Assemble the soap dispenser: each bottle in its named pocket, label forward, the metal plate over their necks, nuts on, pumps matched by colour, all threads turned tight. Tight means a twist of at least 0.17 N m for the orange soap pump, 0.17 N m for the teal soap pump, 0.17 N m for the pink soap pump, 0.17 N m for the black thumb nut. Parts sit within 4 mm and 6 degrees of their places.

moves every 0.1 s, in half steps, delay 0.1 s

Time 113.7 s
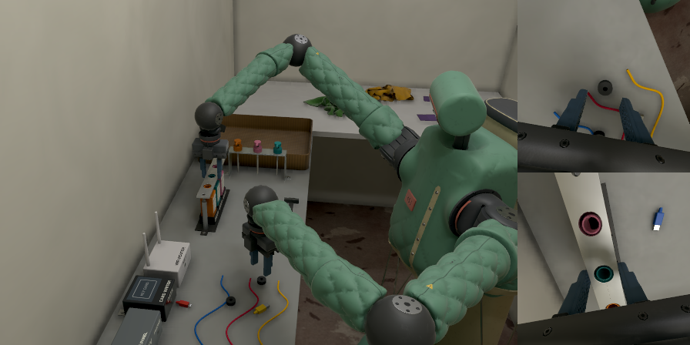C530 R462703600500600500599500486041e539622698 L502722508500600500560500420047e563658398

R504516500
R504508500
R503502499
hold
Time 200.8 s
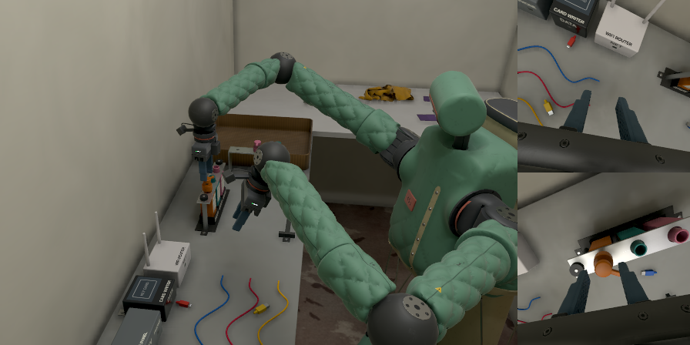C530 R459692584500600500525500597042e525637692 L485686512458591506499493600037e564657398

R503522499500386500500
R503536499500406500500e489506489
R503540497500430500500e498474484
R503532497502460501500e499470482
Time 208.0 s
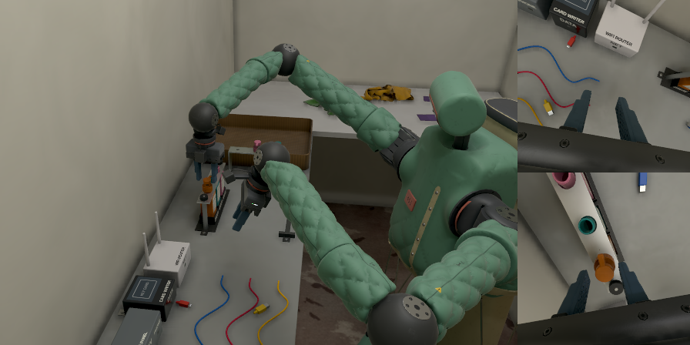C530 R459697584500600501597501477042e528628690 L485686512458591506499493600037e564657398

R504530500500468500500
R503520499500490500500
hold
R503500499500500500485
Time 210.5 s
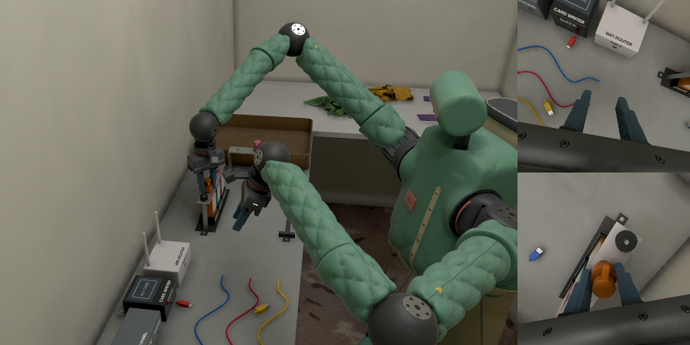C530 R459704584500600500414500449032e534607678 L485686512458591506499493600037e564657398

R503498499500482500500
hold
R502498501
hold
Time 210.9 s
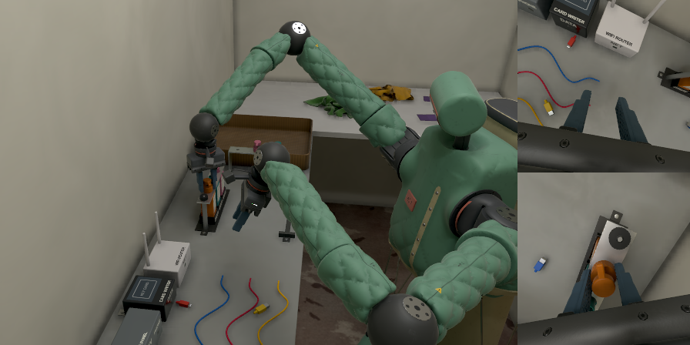C530 R459704584500600500413500452032e534605677 L485686512458591506499493600037e564657398

hold
R503496497500506500500e483516495
R503496497500518500500e479530504
R504498500500530500500e475544514
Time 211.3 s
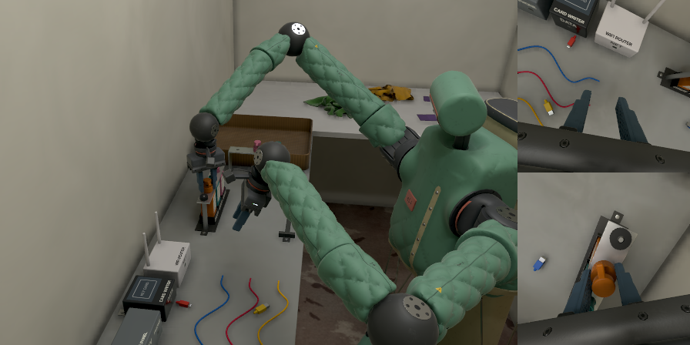C530 R459704584500600500411500454032e534606678 L485686512458591506499493600037e564657398

R504498500500536500500e478534506
R503496499498534499500
R503496497501526498500
R503496497500514500500
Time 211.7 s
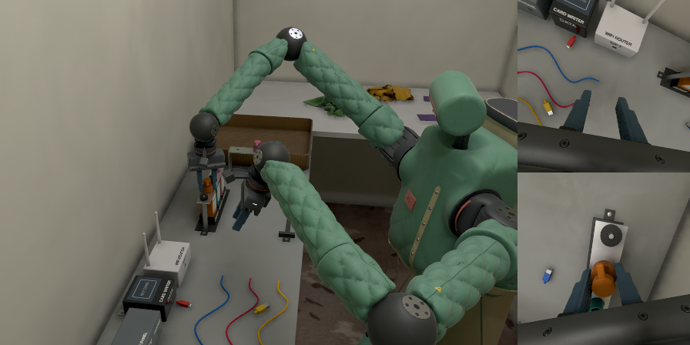C530 R459704584500600500403500476032e532611682 L485686512458591505499493600037e564657398

R503496497500506500500
hold
hold
R504496500498506499490
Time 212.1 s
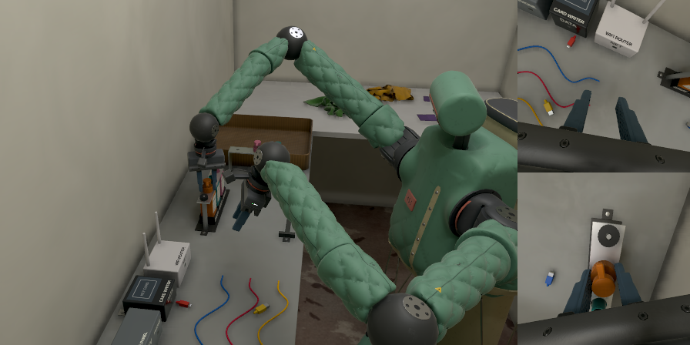C530 R459704584500600501402500479032e533610681 L485686512458591506499493600037e564657398

R504496500500510500500
R503496499500512500500
R503496499500514500500
R503496499500514500500
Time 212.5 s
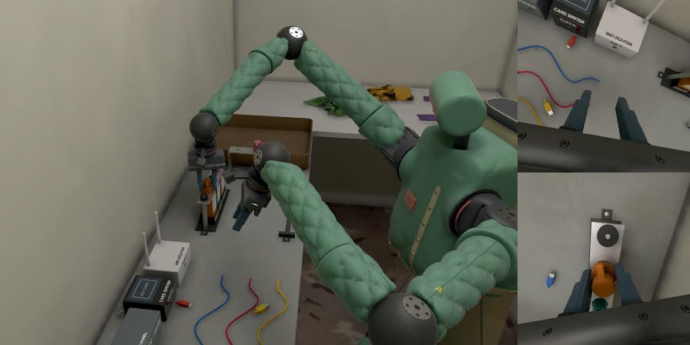C530 R459704584500600500402500482032e533610681 L485686512458591506499493600037e564657398

hold
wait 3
R504496500500508500512
hold
hold
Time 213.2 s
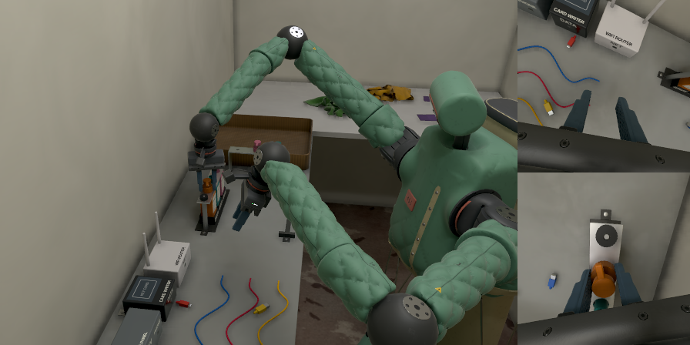C530 R459704584500600500401500485032e533610680 L485686512458591506499493600037e564657398

hold
R503496499500504500500
hold
R501496498
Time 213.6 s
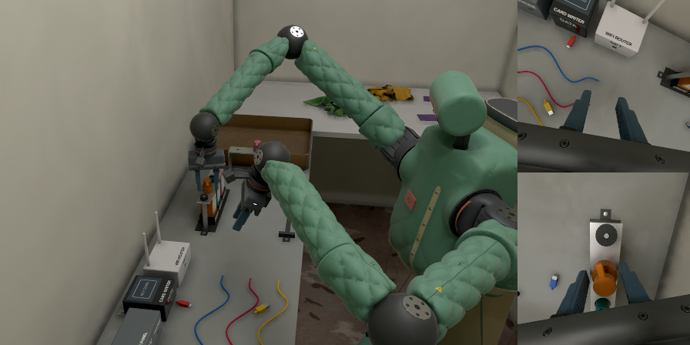C530 R460704584500600500401500487044e533609680 L485686512458591506499493600037e564657398

R503492499
R503480499
R503462499
R506444502500500500511
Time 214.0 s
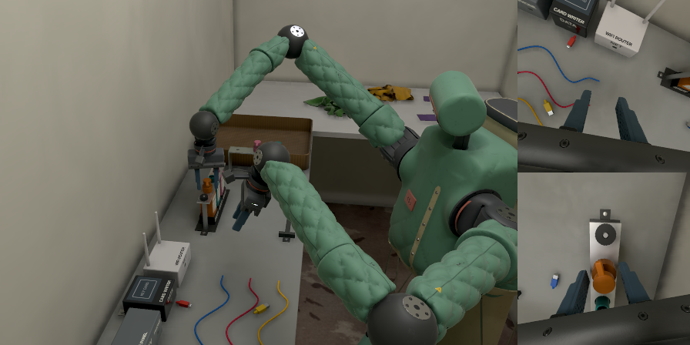C530 R459702584500600500401500487044e533609680 L485686512458591506499493600037e564657398

R511434511e509494504
R522442532500498500500e520502525
R538458561500494500500e535512553
R554476586500492500500e545526576
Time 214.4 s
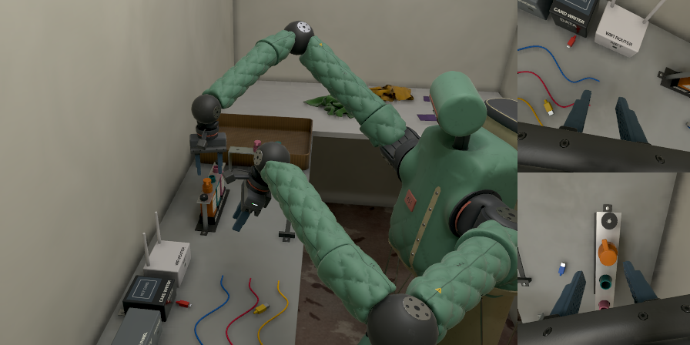C530 R462690589500600500401500486055e539607685 L485686512458591506499493600037e564657398

R562488602500490500500e556540591
R565498606501488498500e560552593
R567504608503486499500e563566596
R565506606503486499500
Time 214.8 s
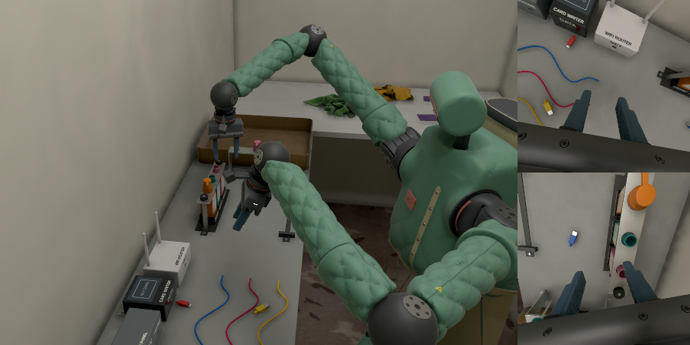C530 R475689611500600499402500478055e553615706 L485686512458591506499493600037e564657398

R567506607500488500500
R566506604500488500500
R564506603503488499500
R560506597503490499500e555632567
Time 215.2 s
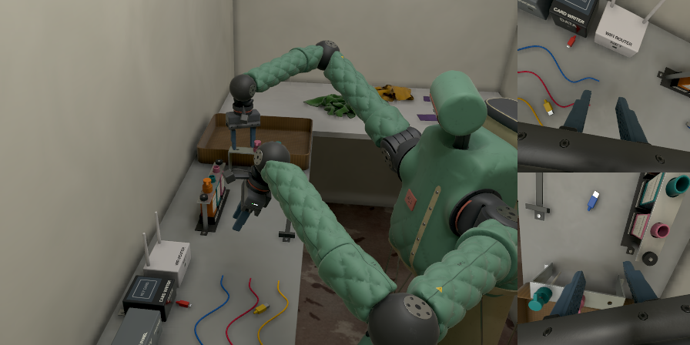C530 R489690633499600499405499469055e570635727 L485686512458591506499493600037e564657398

R556506591501490498500e547646555
R550506580501492498500e538644541
R539504563503496499500e523614522
R530502544
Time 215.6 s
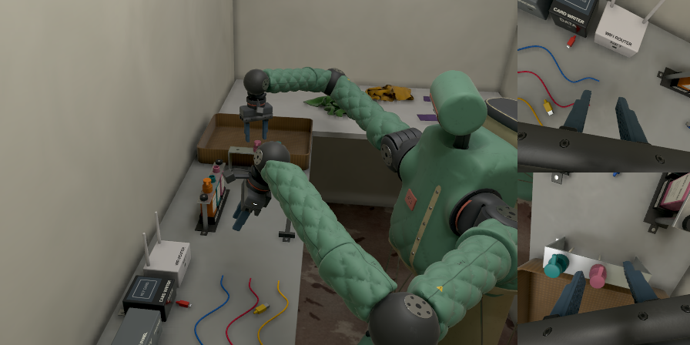C530 R500692652500600499407499463055e582668740 L485686512458591506499493600037e564657398

R516498524
R509496510
hold
hold
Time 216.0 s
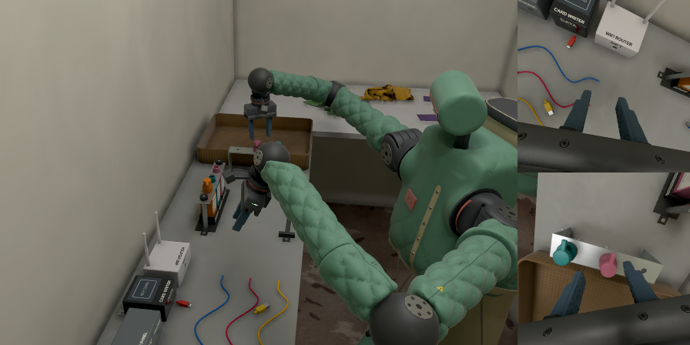C530 R502692656500600500407500463055e584682742 L485686512458591506499493600037e564657397

hold
hold
R502500501
R499502502500498500500
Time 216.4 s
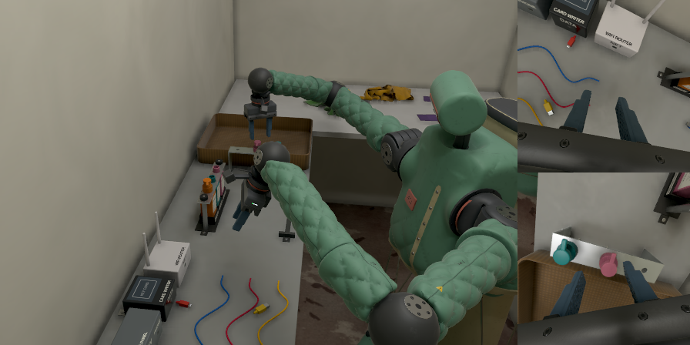C530 R502693656500600500407500463055e584682742 L485686512458591506499493600037e564657398

R493512506500496500500
R491524507500494500500
R493538506500494500500
R499546502
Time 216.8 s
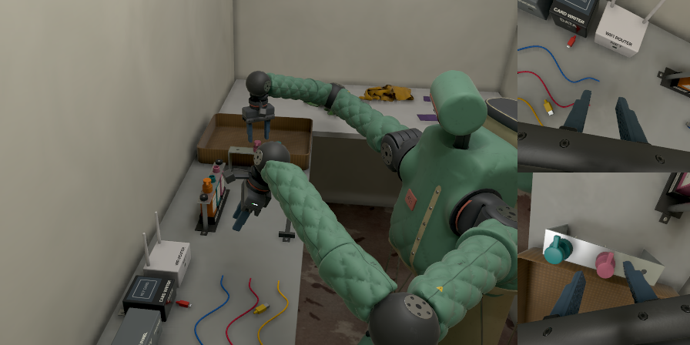C530 R500697658501600500408500460055e584684742 L485686512458591506499493600037e564657398

R503544499e506518502
R503532499
R503518499
R503506499
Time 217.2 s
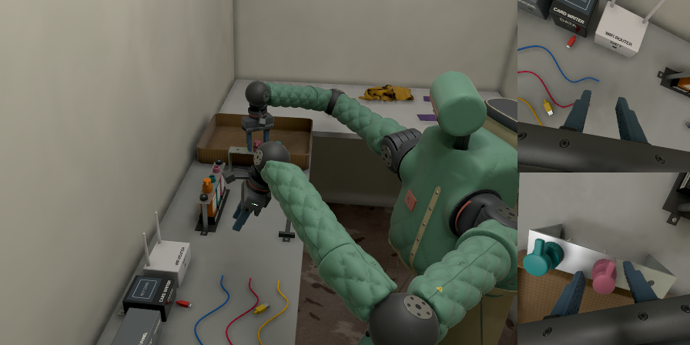C530 R500706658501600500409501459055e585691742 L485686512458591506499493600037e564657398

hold
hold
R503496499500500500460
R503496499500500500460
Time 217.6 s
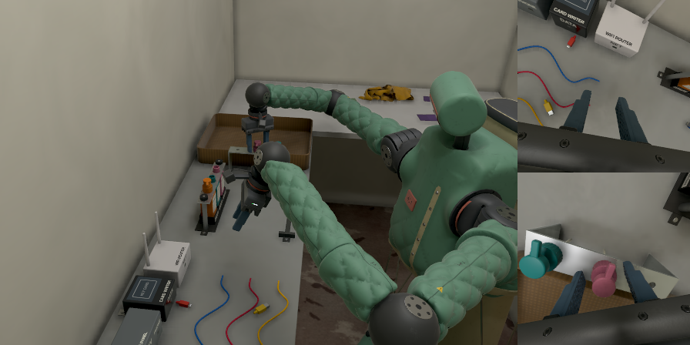C530 R500707658500600500409500459055e585691742 L485686512458591506499493600037e564657398

R503496499500500500460
R503496499500500500468
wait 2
R503494499
R503488499499498502500
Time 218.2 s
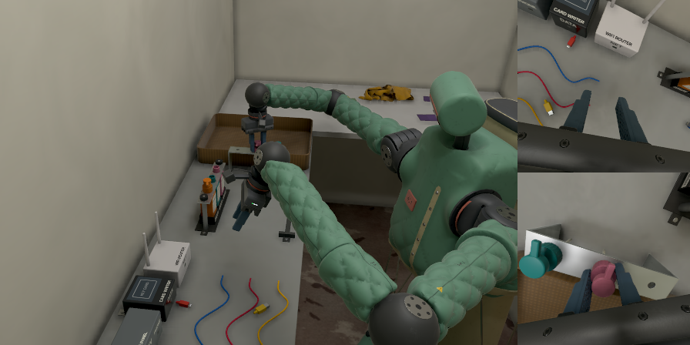C530 R500707658501600500409501459032e585691742 L485686512458591506499493600037e564657398

R505472498499492502500
R505454498500482500500
R503436499502460501500
R503422499502436501500
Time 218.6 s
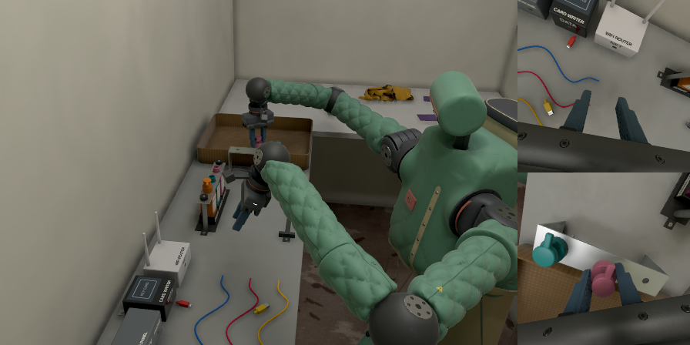C530 R500702658500600500411500454032e584688742 L485686512458591505499493600037e564657398

R503416499500418500500
R503418499500410500500
R501422496500410500500
R497428490502412501500
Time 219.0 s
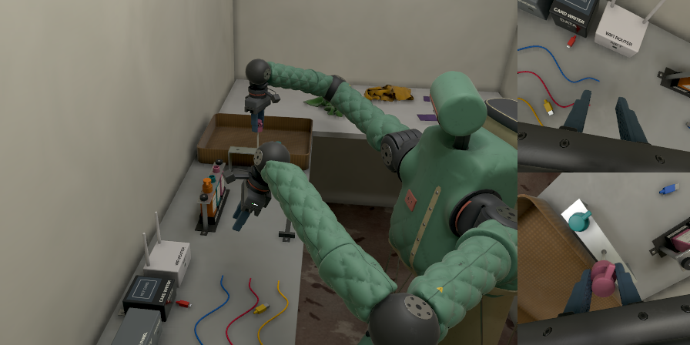C530 R500683658500600500457500410032e583675741 L485686512458591506499493600037e564657398

R483442474502410501500e486398481
R466458456500410500500e473386470
R457474446500410500500e467388463
R453484440500408500500e461400458
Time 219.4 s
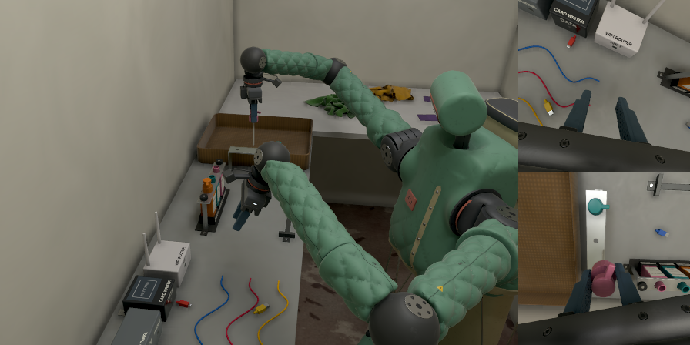C530 R495673652500600500522500402032e581656738 L485686512458591505499493600037e564657398

R455492441499408502500
R453494440499408502500
R454494443499408502500
R455496441500410500500e442448451
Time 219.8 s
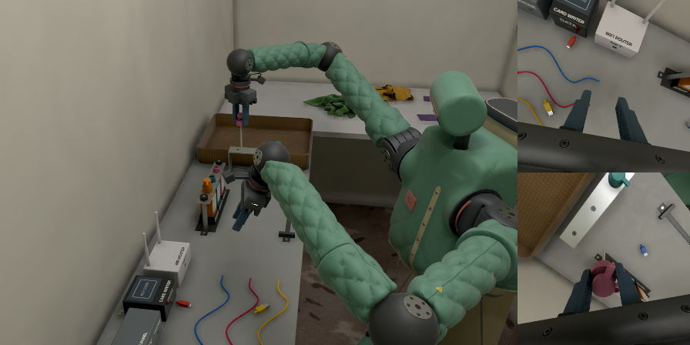C530 R484671639500600500578500437032e573637729 L485686512458591505499493600037e564657398

R454498438500408500500e436458449
R453500440500410500500
R451500439499416502500
R455498441499432502500
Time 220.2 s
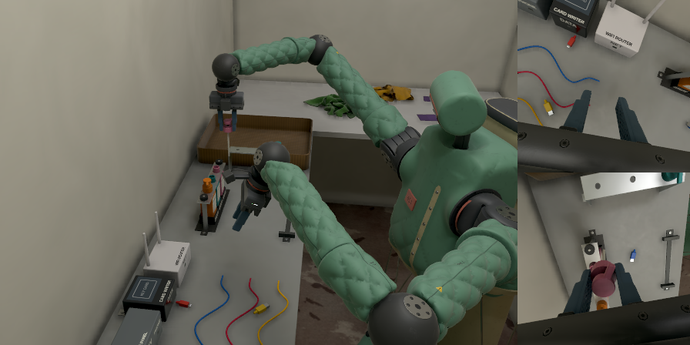C530 R474672628500600500600500493032e561627719 L485686512458591505499493600037e564657398

R464496451499454502500
R474496464499478502500
R485496477
R494496489500498500500
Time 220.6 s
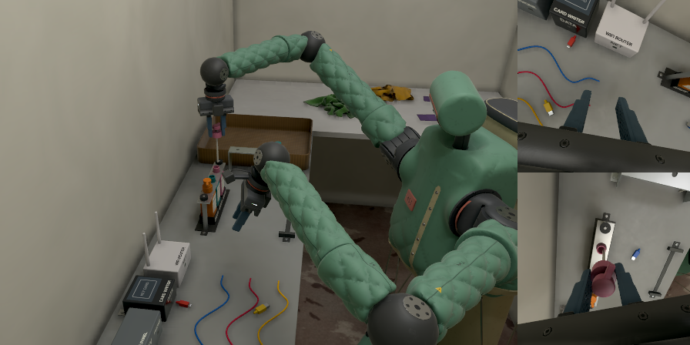C530 R466672617500600500596500528032e553622710 L485686512458591506499493600037e564657398

R500496496
hold
hold
R503500499
R503506499
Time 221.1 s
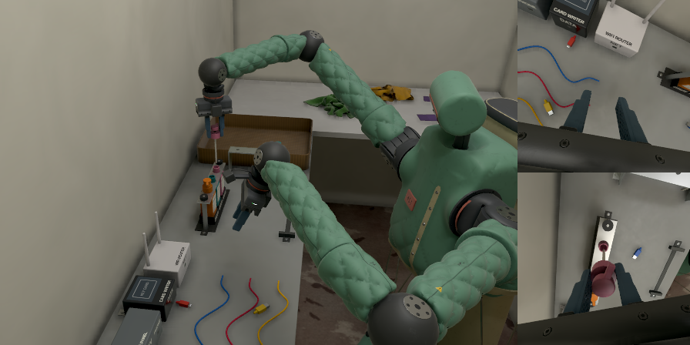C530 R464672616500600500596500529032e552621708 L485686512458591506499493600037e564657398

R503520499
R503534499
R503554499e479524498
R501570498500502500500e477530499
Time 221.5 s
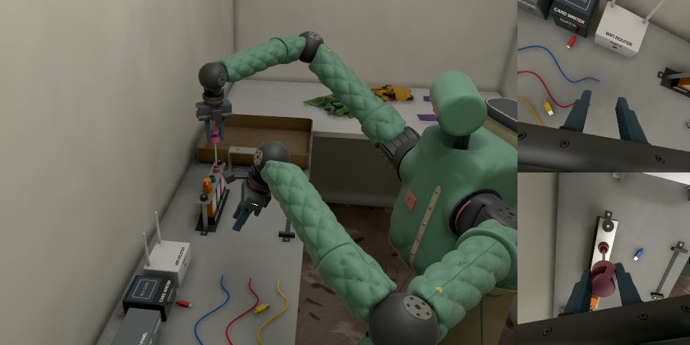C530 R464677616500600500596500529032e551622709 L485686512458591506499493600037e564657398

R503576499
R503574499
R503562499
R503546499
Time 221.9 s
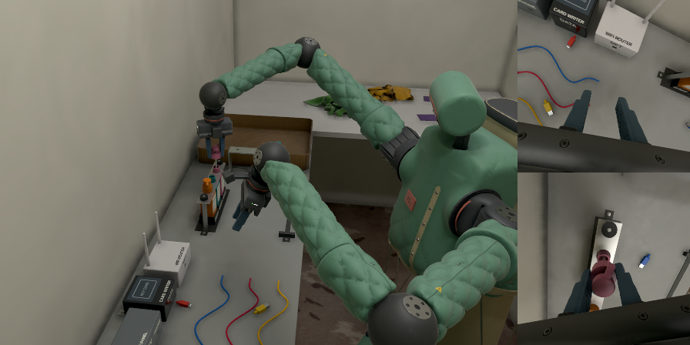C530 R464693616500600500596500528032e549628710 L485686512458591506499493600037e564657398

R504532500
R504524500
R503512499
R501506498
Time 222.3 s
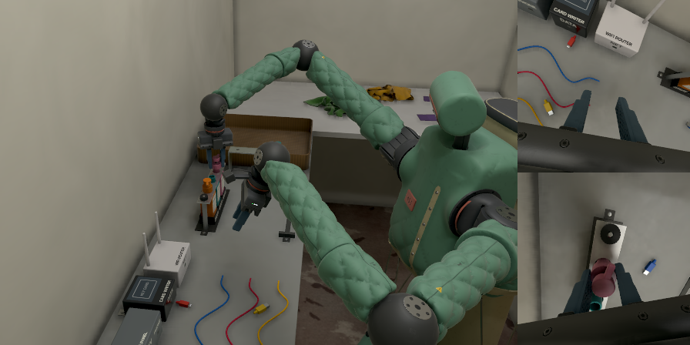C530 R464702616500600500596500528032e548630711 L485686512458591506499493600037e564657398

hold
hold
hold
R503500499500524500500
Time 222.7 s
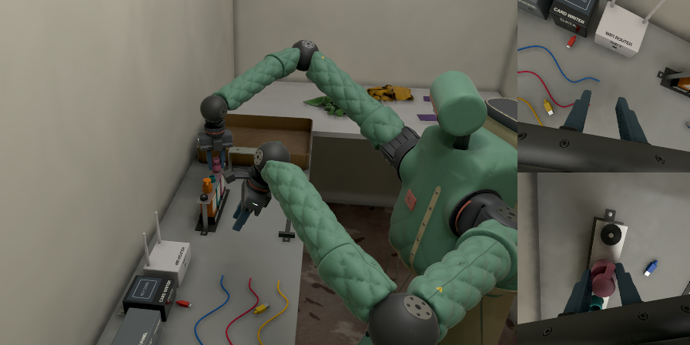C530 R464703616500600500596500528032e547630711 L485686512458591506499493600037e564657398

R502500501500550500500e489496489
R502500501500580500500
R502500501500602500500
R503500499500614500500
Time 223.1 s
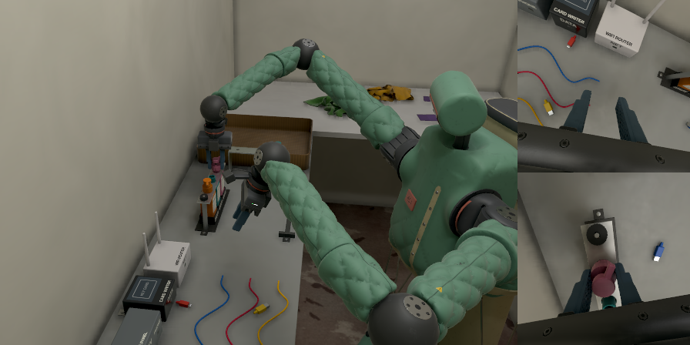C530 R464703616500600500599500485032e548629710 L485686512458591506499493600037e564657398

R504500500500618500500e493476480
R504500500500616500500
R504500500500616500500
R503500499500616500500
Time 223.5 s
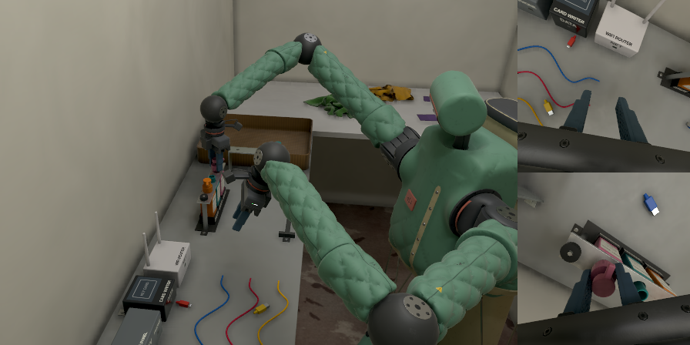C530 R464703616499600500554501416032e549623708 L485686512458591506499493600037e564657398

R503500499500616500500
R504500500498616499500e494468472
R504498500500616500500
R504498500500616500500
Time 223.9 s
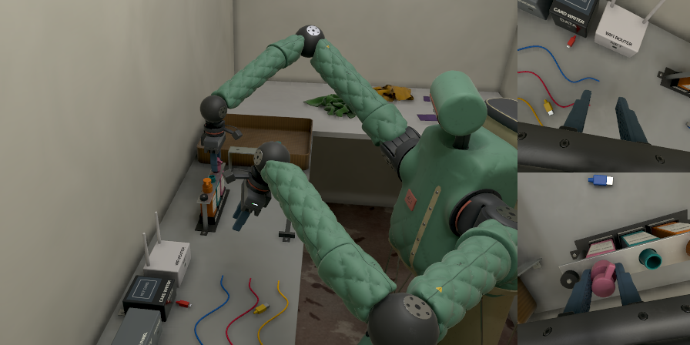C530 R464703616500600500471500404032e551615704 L485686512458591506499493600037e564657398

R503498497500614500500
R503498497500614500500
R503498499500616500500
R503498499500614500500
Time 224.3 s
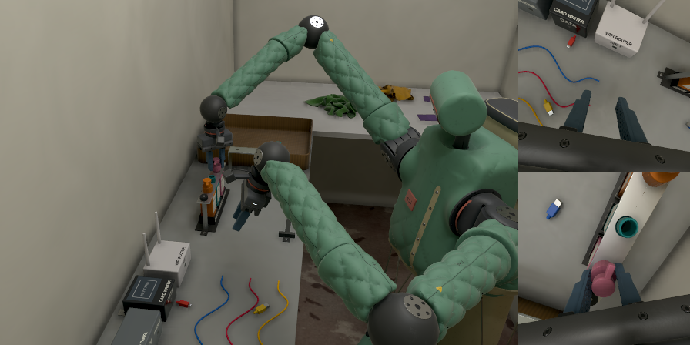C530 R464703616500600500409500458032e553605697 L485686512458591506499493600037e564657398

R503498499500612500500e495460453
R503498497499592502500e488492480
R503498499499566502500e486506492
R503498499500538500500
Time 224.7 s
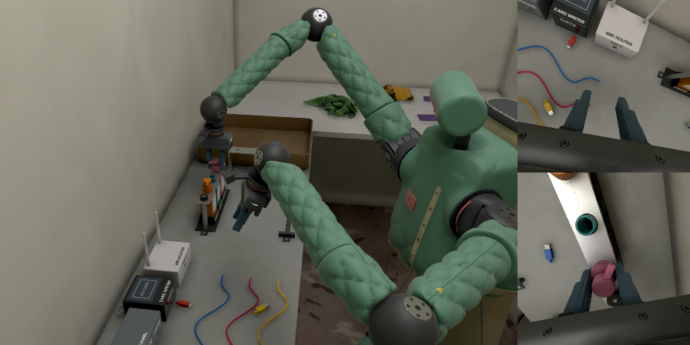C530 R464703616500600500403500524032e555597690 L485686512458591506499493600037e564657398

hold
hold
hold
R503498499500498500510
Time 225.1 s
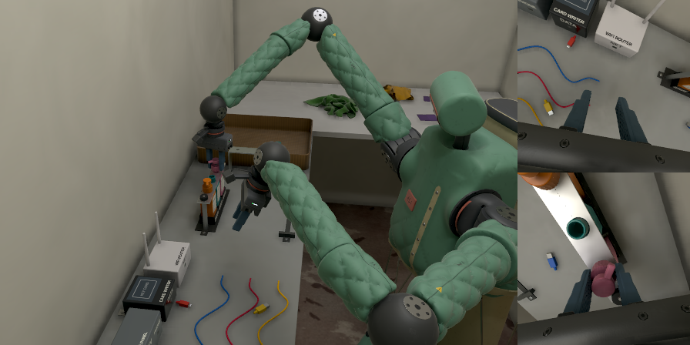C530 R464703616500600500408500540032e555596690 L485686512458591506499493600037e564657398

hold
hold
hold
R503492499
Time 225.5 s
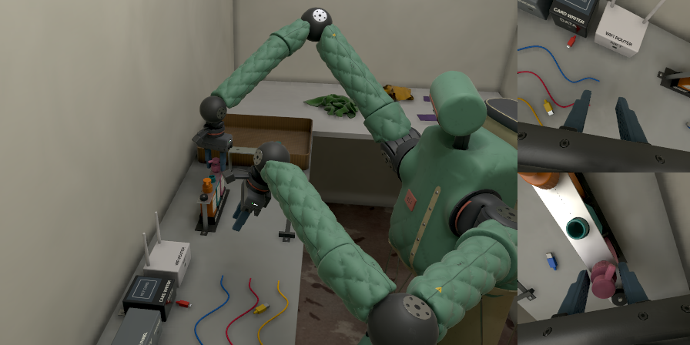C530 R464703616500600500408500539042e555596690 L485686512458591506499493600037e564657398

R503482499
R503472499
R503460497
R503454497
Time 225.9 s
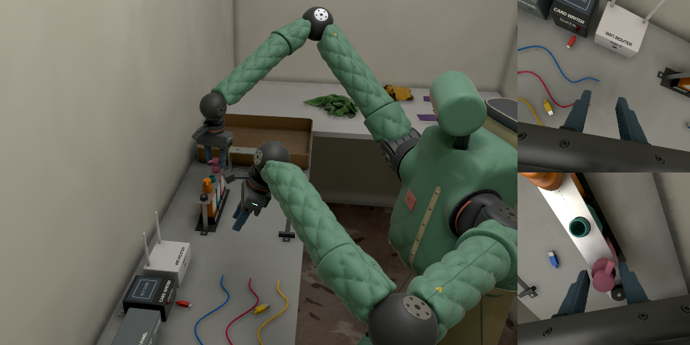C530 R464700616500600500408500539042e556596690 L485686512458591506499493600037e564657398

R503458499
R503468499500496500500
R503480499500476500500
R503492499500450500500
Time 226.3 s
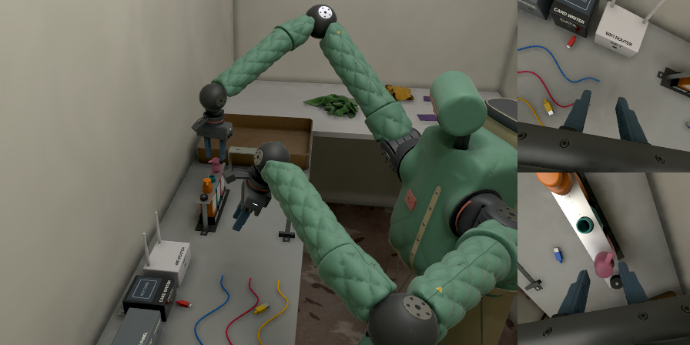C530 R464693616500600500408500538042e558594691 L485686512458591506499493600037e564657398

R502498501500418500500
R502498501500392500500
R503496499500380500500
R503496497500382500500
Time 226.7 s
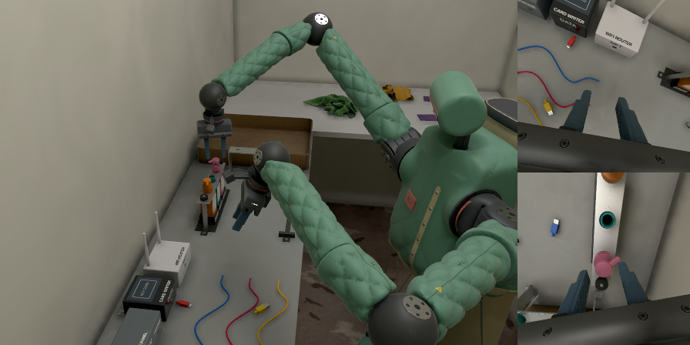C530 R464692616500600500404500471042e556602697 L485686512458591505499493600037e564657398

R503496497500384500500
R503496499500382500500
R503498499500384500500
R503498499500386500500
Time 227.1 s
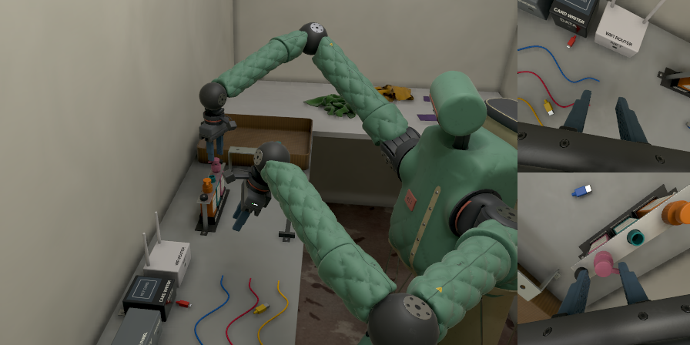C530 R464692616500600500450500414042e553613704 L485686512458591506499493600037e564657398

R503498499500388500500e477540510
R504496500500384500500
R503496499500384500500
R503496497500386500500
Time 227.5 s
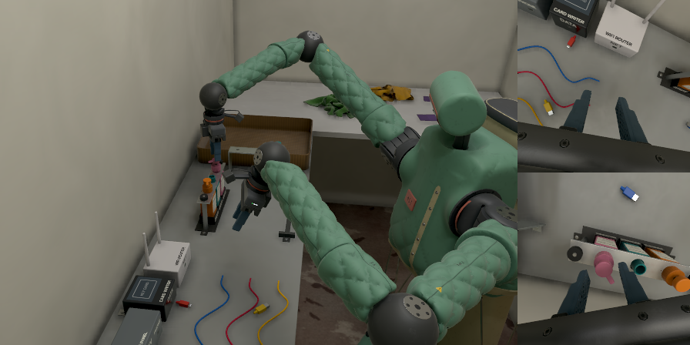C530 R464692616500600500542500409042e551621708 L485686512458591506499493600037e564657398

R503496497502386501500e478530502
R503498499502384501500
R503498499500384500500
R503496499500384500500
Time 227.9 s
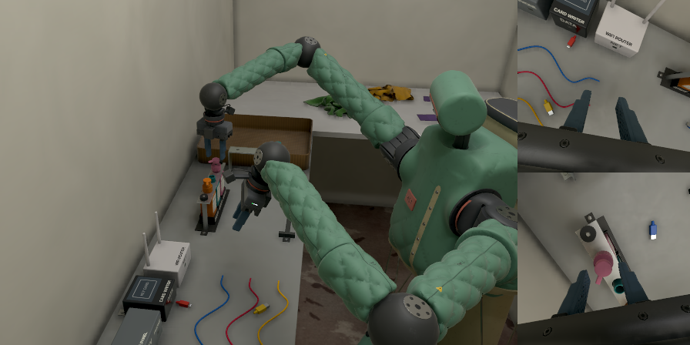C530 R464692616500600500596500471042e549627710 L485686512458591506499493600037e564657398

R503496499500384500500e481526499
R503496499500386500500
R503498499500386500500
R503496499500386500500e484520496
